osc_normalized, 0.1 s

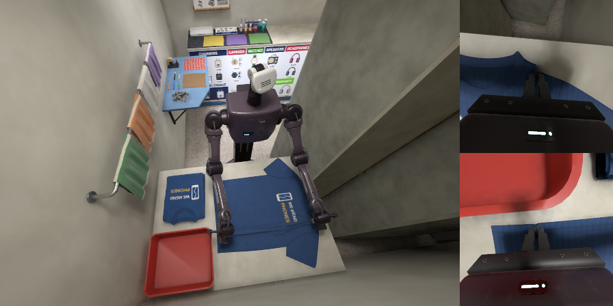R 620 -274 18, 0 -26 -97, -100 0 0, 7. L 620 371 17, 0 26 -97, 100 0 0, 7. Base. Camera 738 -200 1212, -52 5 -85, 12 99 -2

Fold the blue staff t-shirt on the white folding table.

[-0.002, 0.000, 0.041, 0.000, 0.000, 0.000, 0.86, -0.002, -0.001, 0.037, 0.000, 0.000, 0.000, 0.86, 0.000, 0.000, 0.000]
